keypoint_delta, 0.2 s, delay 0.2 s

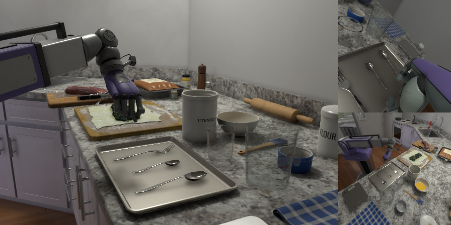R -107 237 799, -1 100 3, 61 3 -79, 21, tips 17 20 106, 17 75 106, 7 37 87, -9 31 79, -18 32 71. Camera 366, 0 26 97, 100 0 0

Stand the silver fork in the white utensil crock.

R479582525510500501487501504t500505498i502493498m500499499r500500498l501500499
